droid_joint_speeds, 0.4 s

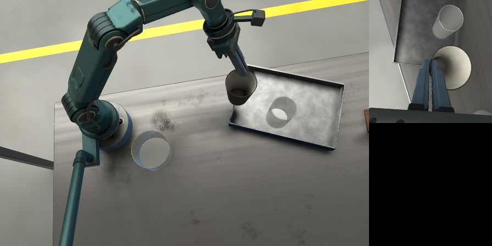R joints -24 35 70 -26 64 -127, 413 47 1022, 36 -27 -90, -36 -92 13, 4. Camera 283 -277 1678, -6 30 -95, 99 -13 -10

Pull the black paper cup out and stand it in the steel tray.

[0.03, 0.56, -0.72, 0.18, -0.07, -0.64, 0.93]
